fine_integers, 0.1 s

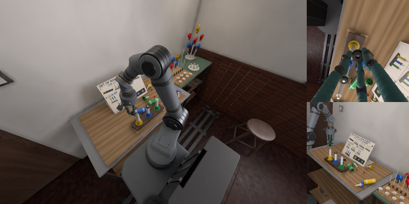R 398 -67 214, 0 2 -100, 49 87 1, 33. Base. Camera -5 115 848, 45 -44 -78, -70 -71 0
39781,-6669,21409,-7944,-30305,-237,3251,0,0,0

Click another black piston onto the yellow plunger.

38530,-9084,21909,-8079,-30314,-92,0,2,7,0
